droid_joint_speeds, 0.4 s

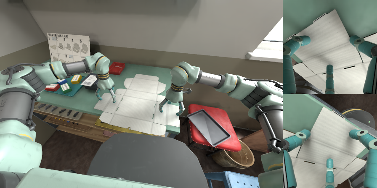R joints 85 32 -87 106 -125 113 43, 451 -121 20, -11 1 -99, -99 12 11, 89, tips 0 -53 147, 46 26 147, -46 26 147. L joints 90 46 -95 95 -121 110 6, 498 272 20, -12 1 -99, 99 -12 -12, 90, tips 0 53 146, 46 -26 146, -46 -26 146. Torso joints 255. Base. Head 7 46. Camera 106 10 491, 69 8 -72, 12 -99 0

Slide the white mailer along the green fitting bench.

[-0.04, 0.04, 0.05, 0.33, -0.02, 0.04, 0.27, 0.38, 0.000, 0.000, 0.000, 0.000, 0.000, 0.000, 0.000, 0.000, 0.000, 0.00, 0.17, 0.03, 0.36, -0.01, 0.02, 0.18, 0.37, 0.000, 0.000, 0.002, 0.000, 0.000, 0.000, 0.000, 0.000, 0.000, 0.000, 0.000, 0.000, 0.000, 0.00, 0.00]
